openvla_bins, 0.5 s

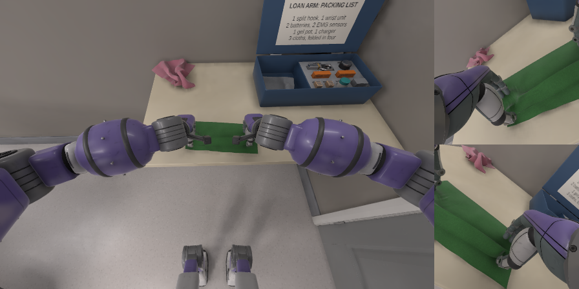R 111 -29 593, 0 47 88, -2 -88 47, 41, tips 15 19 125, 21 75 125, 4 75 125, -13 75 121. L -92 -26 591, 0 47 88, 2 88 -47, 41, tips 15 -19 124, 21 -75 126, 4 -75 125, -13 -75 122. Base. Head 0 60. Camera 1287, 0 -50 -87

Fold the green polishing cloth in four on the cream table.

128 131 126 128 128 128 109 128 128 128 128 128 128 128 128 128 128 128 128 128 130 127 128 128 128 109 128 128 128 128 128 128 128 128 128 128 128 128 128 128 128 128 128
